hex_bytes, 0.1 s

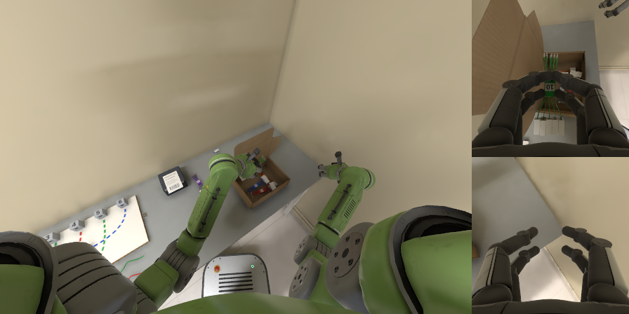R 469 676 431, 17 75 64, 97 -22 1, 37, tips 18 -27 146, 18 27 147, -18 27 147, -18 -27 146. L 79 568 383, 46 70 54, 59 21 -78, 0, tips 18 8 142, 18 -3 141, -18 -16 146, -18 15 146. Base. Head -3 53. Camera 826, 0 80 60, 100 0 0

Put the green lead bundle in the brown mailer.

800800800800800800B448008008008008008008008008008008008007898219048017F083BFFF8008228158007CF8258007D2821800833822800800800800800
